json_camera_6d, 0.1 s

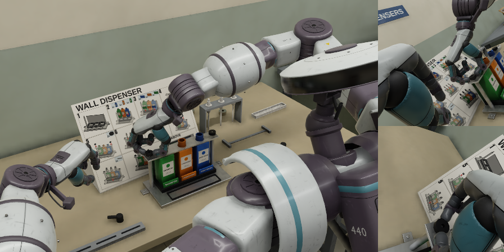R -125 89 1268, 0 85 53, -98 -12 19, 9, tips 24 36 133, 26 77 135, 9 54 84. L -259 122 1074, 20 40 89, -26 90 -35, 4, tips 21 -41 153, 24 -76 155, 8 -54 93. Base. Camera 1671, -2 -85 -52
{"right": {"position": [-0.125, 0.089, 1.268], "rotation": [-0.220, 0.519, -0.826, -0.975, -0.118, 0.186], "gripper": 0.009, "thumb": [0.024, 0.036, 0.133], "index": [0.026, 0.077, 0.135], "middle": [0.009, 0.054, 0.084]}, "left": {"position": [-0.259, 0.122, 1.074], "rotation": [0.945, 0.158, -0.285, -0.256, 0.902, -0.349], "gripper": 0.004, "thumb": [0.021, -0.041, 0.153], "index": [0.024, -0.076, 0.155], "middle": [0.008, -0.054, 0.093]}, "base": [0.000, 0.000, 0.000]}

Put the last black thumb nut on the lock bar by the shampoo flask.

{"right": {"position": [-0.124, 0.089, 1.268], "rotation": [-0.386, 0.494, -0.779, -0.922, -0.206, 0.327], "gripper": 0.006, "thumb": [0.024, 0.038, 0.132], "index": [0.026, 0.075, 0.135], "middle": [0.009, 0.054, 0.084]}, "left": {"position": [-0.260, 0.122, 1.073], "rotation": [0.945, 0.158, -0.285, -0.256, 0.902, -0.348], "gripper": 0.004, "thumb": [0.021, -0.041, 0.153], "index": [0.023, -0.076, 0.155], "middle": [0.008, -0.054, 0.093]}, "base": [0.000, 0.000, 0.000]}
